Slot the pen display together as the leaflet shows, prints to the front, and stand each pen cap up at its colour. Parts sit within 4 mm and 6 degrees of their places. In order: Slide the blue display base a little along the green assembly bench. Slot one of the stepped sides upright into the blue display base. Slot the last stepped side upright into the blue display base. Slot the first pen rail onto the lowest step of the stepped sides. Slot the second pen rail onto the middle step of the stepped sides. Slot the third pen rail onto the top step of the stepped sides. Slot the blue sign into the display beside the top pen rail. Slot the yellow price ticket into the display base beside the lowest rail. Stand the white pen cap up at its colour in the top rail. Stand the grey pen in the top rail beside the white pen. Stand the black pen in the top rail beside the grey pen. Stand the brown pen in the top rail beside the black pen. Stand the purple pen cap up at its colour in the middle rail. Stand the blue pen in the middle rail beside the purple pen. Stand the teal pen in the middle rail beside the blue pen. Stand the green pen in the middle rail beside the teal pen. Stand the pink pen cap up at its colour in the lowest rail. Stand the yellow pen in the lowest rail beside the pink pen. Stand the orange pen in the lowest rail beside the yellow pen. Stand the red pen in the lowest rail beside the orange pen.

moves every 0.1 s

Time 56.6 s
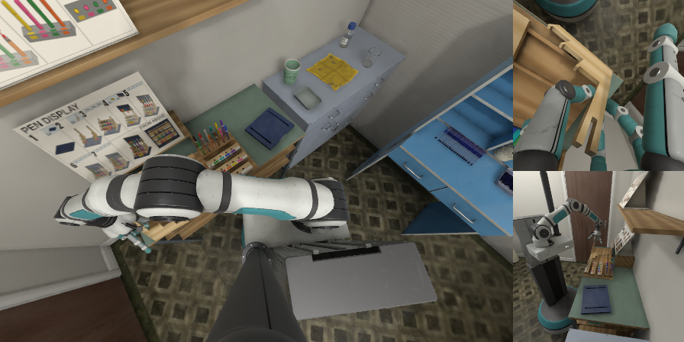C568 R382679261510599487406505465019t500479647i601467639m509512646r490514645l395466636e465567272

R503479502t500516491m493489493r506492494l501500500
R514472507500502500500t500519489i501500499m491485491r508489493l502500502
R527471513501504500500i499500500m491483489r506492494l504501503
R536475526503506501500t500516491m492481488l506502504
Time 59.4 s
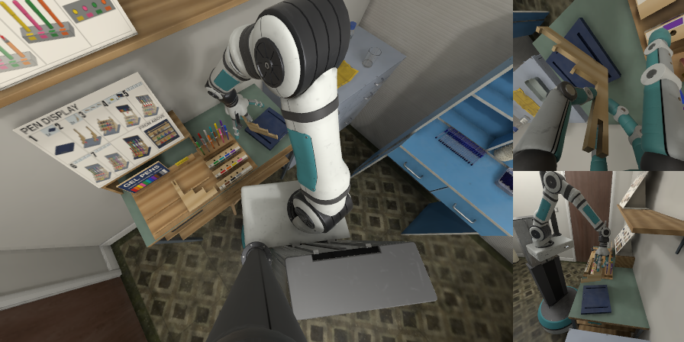C568 R488662387532592522431507572011t500483646i597468642m510512647r497507640l411471645e513536312

R536502550505511495500
R535503550504510495500
R534505551504510495500
R532507550503509496500
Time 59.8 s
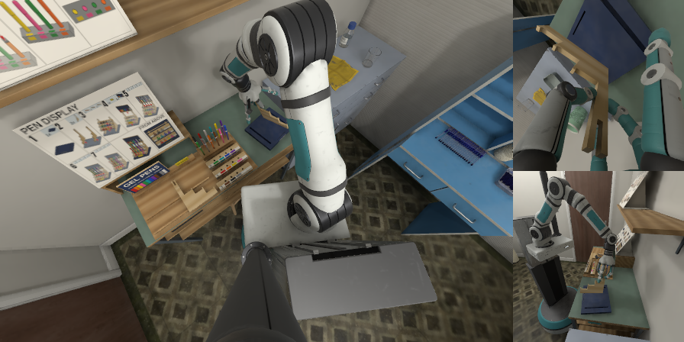C568 R503664409541589521444507582011t500483646i597468642m510512647r497507641l411471646e515544326

R527510547503507497500t501515491m489478484
R516513536502504497500
R506515523502502498500
R501513511
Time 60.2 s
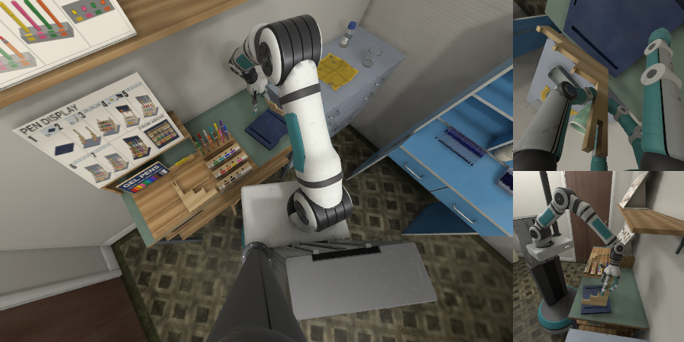C568 R511670424546587519450507587011t500483646i597468642m509512647r497507641l411471645e515554336

R501509503
R501504500
hold
Rt501515492r501500500
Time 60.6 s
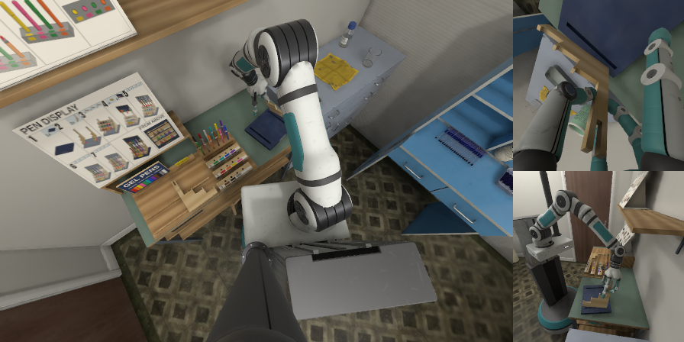C568 R511672426546586520450506587012t500483646i597468642m509512647r496508641l411471645e514556338

hold
R501500499500500501500t501515491m488477483
R502502498501501506500t501515491r501499499
R504504497503502511500
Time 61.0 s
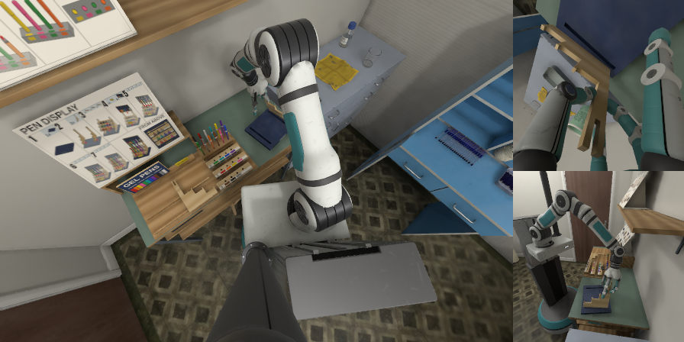C568 R511673426543588520451504587012t500482646i597468642m509512646r496508641l411471646e516556338

R504504497502501509500
R502503498501500503500
R499502498
R498501496501500499500
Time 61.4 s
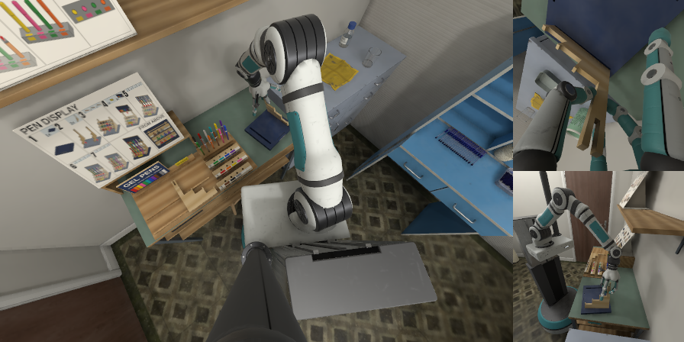C568 R511675425537590522451498587011t500482646i597468642m508512646r496507641l411471646e517554337

R499500497500500501500t501516491
R501499499497500503500
R502499500496501504500
R502499500496501504500
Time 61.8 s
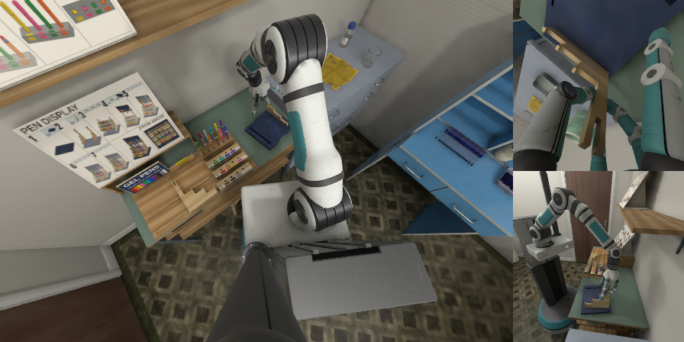C568 R511675425534592519452499588011t500482646i597468642m508512646r496507641l411471646e518554337

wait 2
Rt501516491m490478484r501500500
Rt501516491
Rt501516491
Rt501516491
R502499498t501516491r501500499
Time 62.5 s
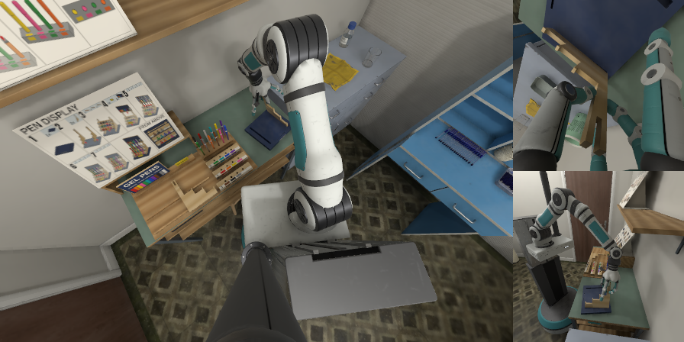C568 R511675425532593517452500588011t500482646i597468642m508512646r496507641l411471646e518554338

Rt501516491m491478484
Rt501516490
R501499499499500500500t501516491m491478485
Rt501516491m492478486r501500500
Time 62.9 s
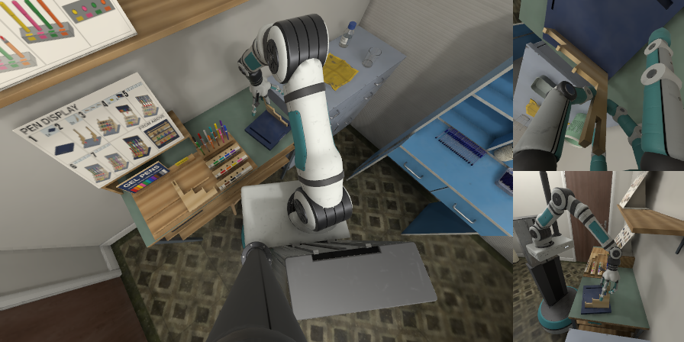C568 R511675424532593517452500588011t500482646i597468642m508512646r495507640l411471646e519554338

Rt501516491
Rt501516491m492478485
R502498500499499500500t501518490m490479485r502496498
R502498500498499499500
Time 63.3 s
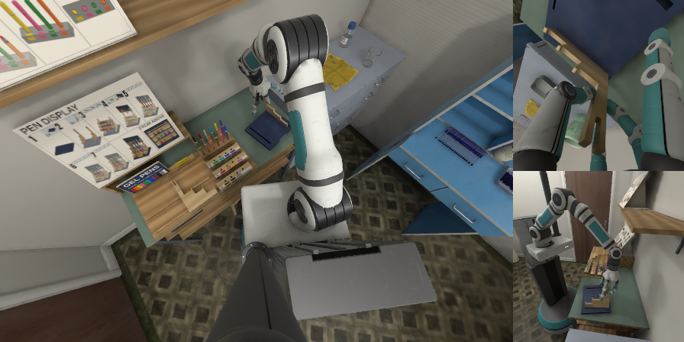C568 R511675425532593516451502587011t500482646i597468642m508512646r495506640l411471646e519554338

R502497501497499498500t502517490m492478486r498498500
R501496501497498498500t502517490m493478485r498500500
R501496501497498498500t501517490r499501500
R502496501497499498500t501517490r501501500
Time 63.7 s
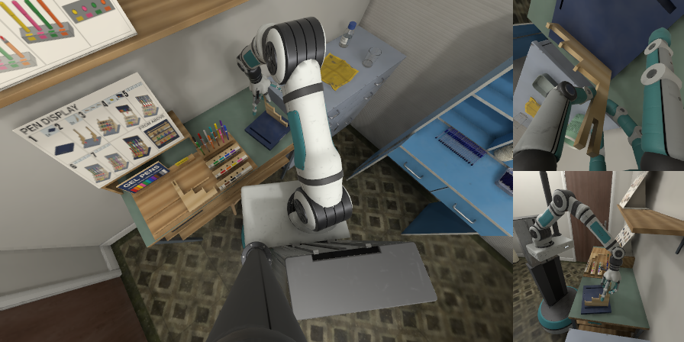C568 R511674425535593513450507586011t500482646i597468642m508512646r493506640l411471646e518556339

R502497501498499499500t501518490m491479486r504498498
R502498501499499499500
R501498500t501517490m493478486r499500500
Rt501517490
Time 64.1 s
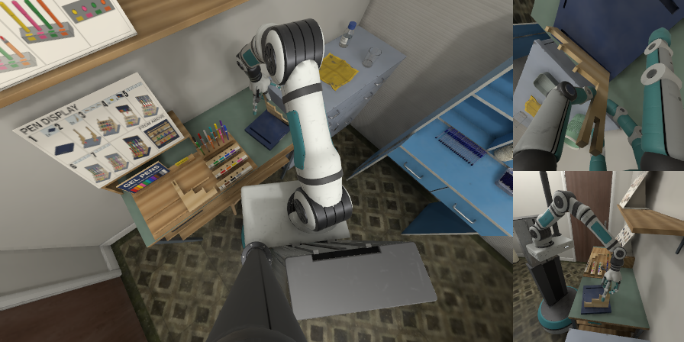C568 R511674426536593511449509585011t500482647i597468642m508512646r494505640l411471646e518557340

Rt501517490
Rt501518489m491479485r504498497
R501498499501500499500
R501498498502499496500
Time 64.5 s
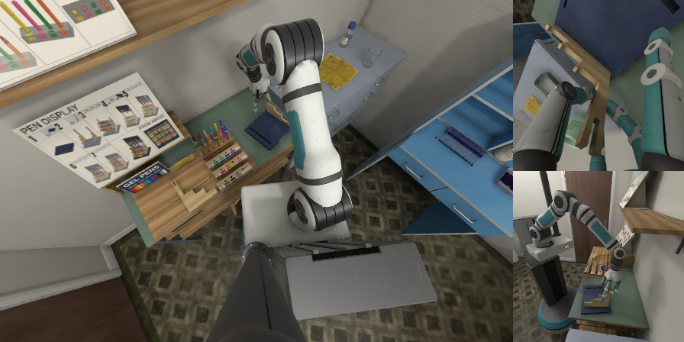C568 R511673426537592512449509585011t500482646i598468642m508512646r495505639l411471646e518557340

R500499498504499495500t501517490m493478486r498500501
R499501498505499495500t501517490
R500501498504500496500t501517490
R501502498502500498500t501518489m491479485r504498498
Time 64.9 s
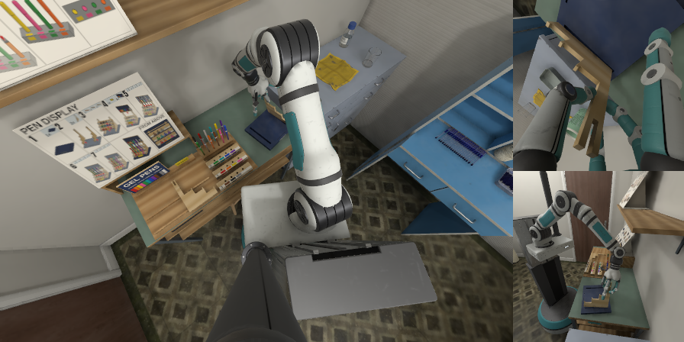C568 R511674425543589518449507586012t500482646i598468642m508512646r493505640l411471646e516557339

R500502498501500499500
R499502497501500499500
R498501496t501517490m494478486r498501501
R499500498498500502500t501517490
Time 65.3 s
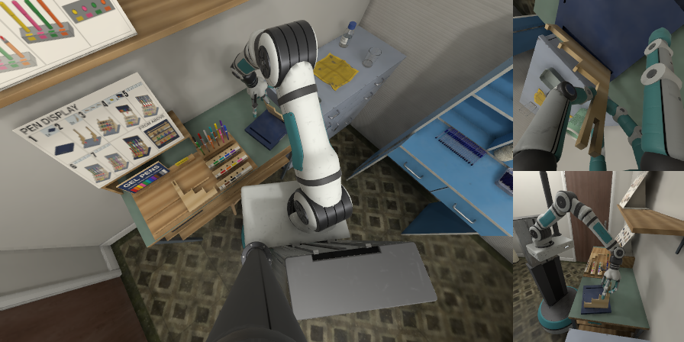C568 R510675424543588518449507586011t500482646i598468642m508512646r494505640l411471646e515557339

R501498499496500504500t501517490
R503498500496500504500t501518490m491479486r504498498
R502499500497500503500
hold
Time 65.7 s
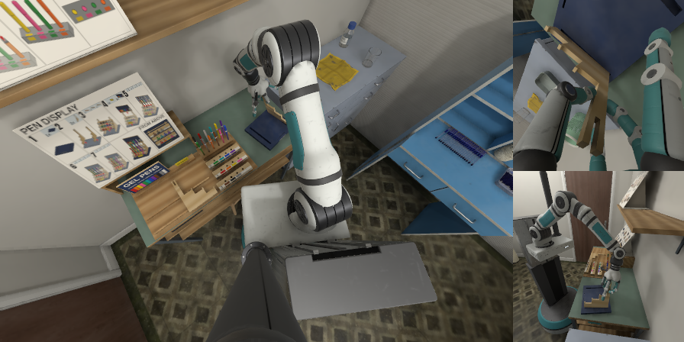C568 R510675425539591514448509585010t500482647i598468642m508512646r495505640l411471646e516557339

Rt501517490m494478486r498501501
Rt501517489
Rt501517489
R502498501498501503500t501518489m491479486r504499498
R504498504494502507500
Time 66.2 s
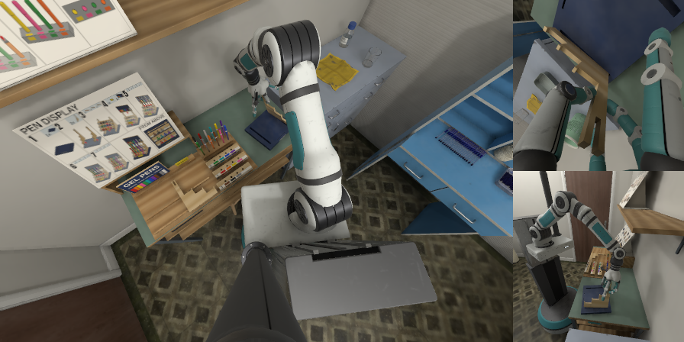C568 R510675425537592513449509585011t500482646i598468642m508512646r494505640l411471646e517557340

R506499508491502510500
R508499510491501512500t501517490m494477486r497501501
R510498511493500513500t501517490
R511498509495500512500t501517490
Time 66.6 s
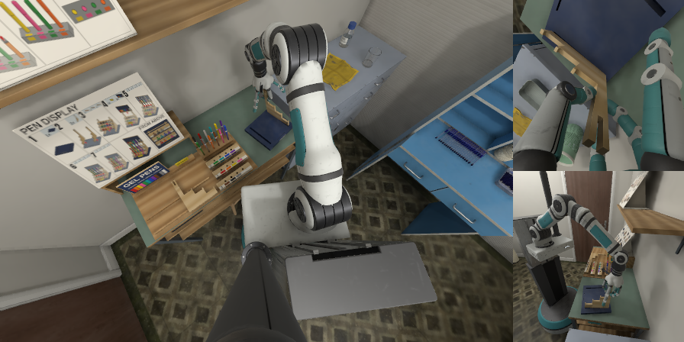C568 R513675429522598500448511585012t500482646i598468642m508512646r493505640l411471646e523561344

R510498507496500510500t501518489m491478485r504498498
R508499505497500508500
R507500503499500506500
R506500501500500504500t502516490m493477485r497501501
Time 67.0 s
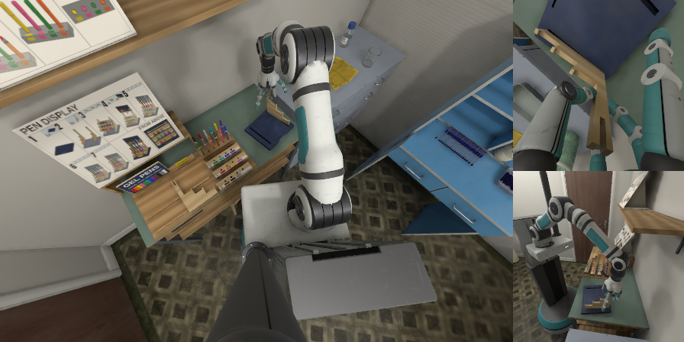C568 R516676431510599496447509584010t500482646i598468642m508512646r496505640l411471646e527563347

R505499500501500502500t502516491
Rt502516491
Rt501516491m490478485r504498498
hold
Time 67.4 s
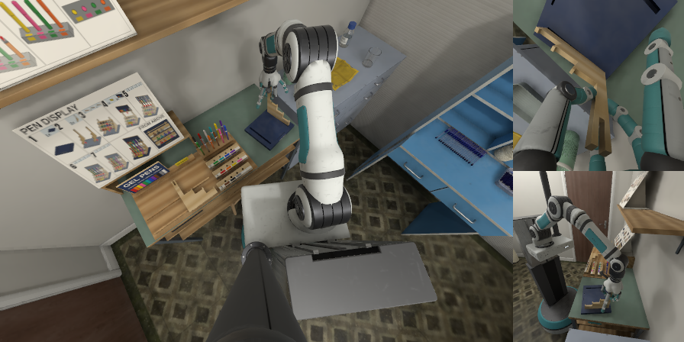C568 R516676432508600497447507585012t500482646i598468642m508512646r493505640l411471646e528563347

Rt501517490
R501499498t502516491m493477485r497501502
R502499497501499501500t502516491
R503499497502499501500t502516491m492477485r497501501
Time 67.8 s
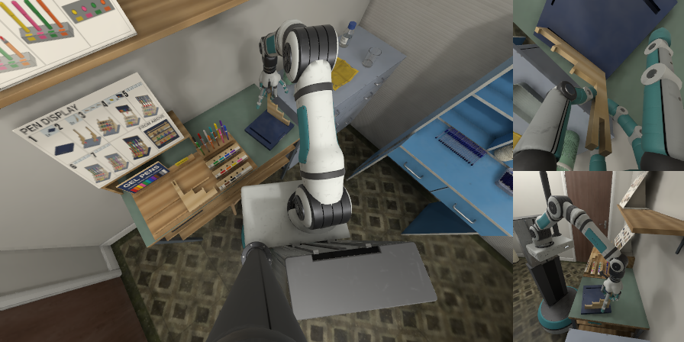C568 R517676431508600497447507584011t500482646i598468642m508512646r494505641l411471646e528562346

R504500497t501517490m490478484r504499497
R503500498502500500500
R503500497501499499500
R502500497500499498500t502516491m493477485r497501502
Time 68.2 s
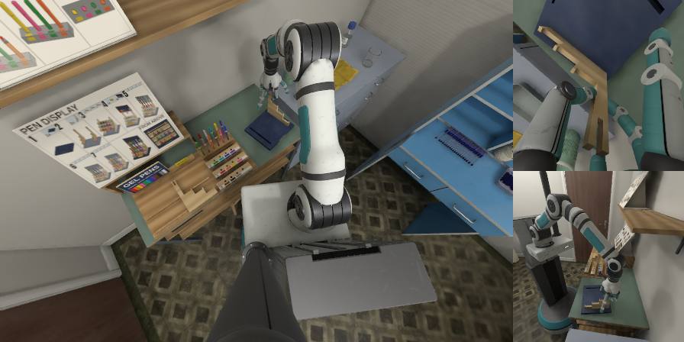C568 R518676431508600499446505584010t500482646i598468642m508512646r495505639l411471646e529560345

R501501498500500497500t502516491
R501501499500500497500t502516491
Rt501518490m490478484r504498498
hold
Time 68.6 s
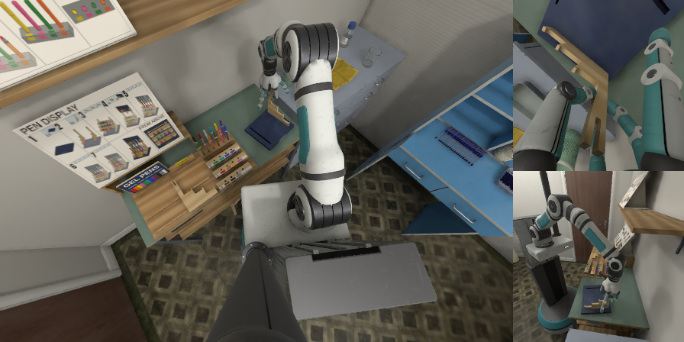C568 R518677430512599499446507584012t500482646i598468642m508512646r493505641l411471646e528561345

hold
Rt500509495i501500499m495488493r501500499
Rt500500499i501500500m500499500r498501501
Rt500499500m501500500
R501499499m501500500r498502501
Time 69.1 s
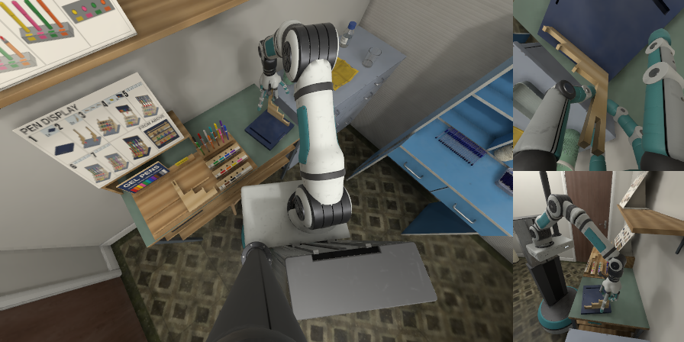C568 R518677430512599499446507584014t500480647i597469642m509513647r494505641l411471646e528561345

Rt500500499m501500500
Rt500499500m501501500r498503501l498499499
Rt500495499i501499499m504504499r496505501l497499499
Rt500491500i508497494m508510499r493512503l487496493
Rt500489500i510496492m509512500r491515504l484495490
